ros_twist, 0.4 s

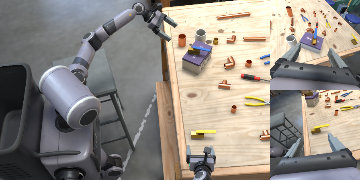R 566 -57 119, 12 86 -50, 99 -14 -2, 86. L 534 572 217, 75 -36 -56, -44 -90 -1, 94. Camera 370 -696 1471, -3 59 -80, 99 -8 -10

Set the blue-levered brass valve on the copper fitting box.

finished: true
